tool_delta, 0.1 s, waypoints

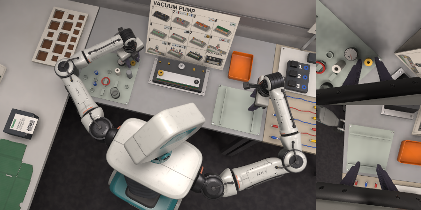R 430 1285 409, 0 100 0, 24 0 97, 56. L -138 1396 665, 0 100 0, 79 0 61, 44. Base. Camera 2267, 0 96 29, 100 1 0

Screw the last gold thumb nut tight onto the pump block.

R501500499499500499500 L500500500500500501460 B500500500
